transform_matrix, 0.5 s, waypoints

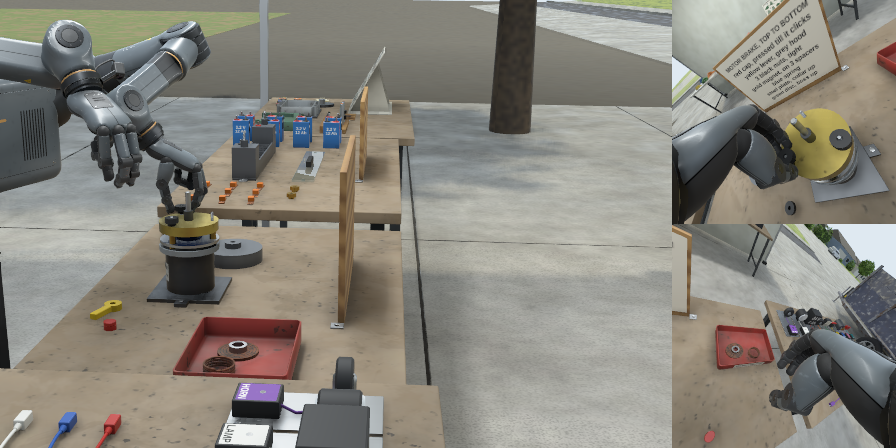R 604 -265 292, 1 1 -100, 93 -37 0, 33, tips 17 22 123, 26 71 124, 6 71 124, -13 40 67. L 519 33 165, 0 0 -100, -80 -59 0, 22, tips 16 -24 124, 25 -63 125, 6 -61 125, -13 -42 57. Base. Camera 1490 -1343 591, -40 87 -27, 91 42 1
right matrix: 0.369 0.929 0.007 0.604 0.929 -0.369 0.008 -0.265 0.010 0.003 -1.000 0.292; gripper: 0.033; thumb: 0.017 0.022 0.123; index: 0.026 0.071 0.124; middle: 0.006 0.071 0.124; ring: -0.013 0.040 0.067
left matrix: 0.595 -0.804 0.003 0.519 -0.804 -0.595 -0.004 0.033 0.005 0.000 -1.000 0.165; gripper: 0.022; thumb: 0.016 -0.024 0.124; index: 0.025 -0.063 0.125; middle: 0.006 -0.061 0.125; ring: -0.013 -0.042 0.057
base: 0.000 0.000 0.000

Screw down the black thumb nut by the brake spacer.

right middle: 0.006 0.071 0.125
left matrix: 0.592 -0.806 0.002 0.519 -0.806 -0.592 -0.004 0.033 0.005 0.000 -1.000 0.165; gripper: 0.034; thumb: 0.016 -0.021 0.124; index: 0.026 -0.072 0.125; middle: 0.006 -0.071 0.125; ring: -0.013 -0.040 0.065
